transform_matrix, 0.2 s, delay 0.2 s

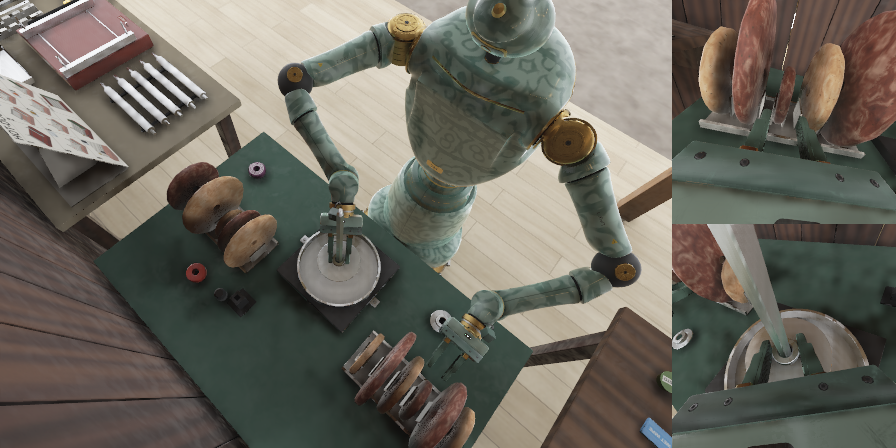R 602 -7 103, 63 52 -58, 64 -77 0, 34. L 636 363 73, 98 0 -21, 0 -100 2, 36. Base. Camera 867 192 1018, -33 -27 -90, -68 73 3
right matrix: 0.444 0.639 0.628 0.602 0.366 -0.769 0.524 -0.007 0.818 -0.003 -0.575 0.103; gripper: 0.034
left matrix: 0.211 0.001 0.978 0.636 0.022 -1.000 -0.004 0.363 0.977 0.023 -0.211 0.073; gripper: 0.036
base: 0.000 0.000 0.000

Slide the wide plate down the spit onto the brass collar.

right matrix: 0.443 0.638 0.630 0.602 0.366 -0.770 0.523 -0.007 0.819 -0.001 -0.574 0.103; gripper: 0.052
left matrix: 0.211 0.001 0.978 0.636 0.022 -1.000 -0.004 0.363 0.977 0.023 -0.211 0.072
